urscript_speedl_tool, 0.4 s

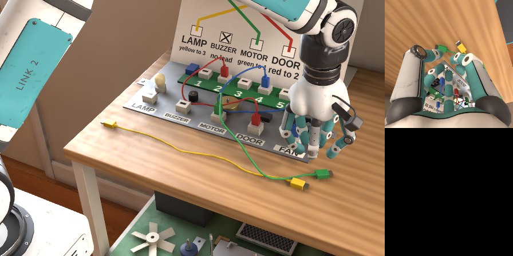R 190 689 807, 0 100 0, -86 0 51, 36, tips 0 -33 147, 16 -5 147, 14 18 147, -13 18 147, -16 -6 147. Base. Camera 1583, -3 62 78, 100 4 0

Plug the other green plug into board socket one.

speedl(in_tool([0.000, -0.006, 0.011, 0.00, 0.00, -0.39]), a=5)
rq_move(197)
set_thumb([0.000, 0.000, 0.000])
set_index([0.000, 0.000, 0.000])
set_middle([0.000, 0.000, 0.000])
set_ring([0.000, 0.000, 0.000])
set_little([0.000, 0.000, 0.000])
set_base([0.000, 0.000, 0.000])
